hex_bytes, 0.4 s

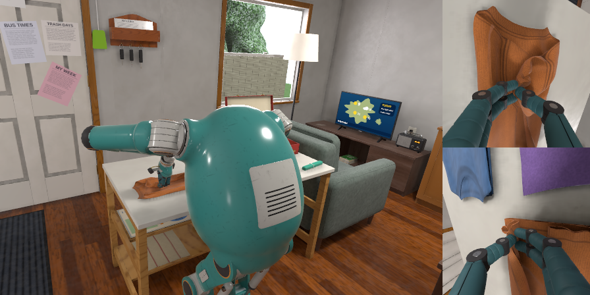R -46 649 1426, -29 86 43, 48 52 -71, 0, tips 0 -8 145, 12 5 146, -12 4 145. L -251 643 1209, -25 90 36, -50 -44 75, 0, tips 0 6 146, 12 -5 147, -12 -4 146. Base. Camera 684, 2 34 94, 100 -6 0

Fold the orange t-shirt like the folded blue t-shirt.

80380880C8187EF80AFFF8008008008008008008008008007F97D781D7E0813806FED800800800800800800800800800800800800
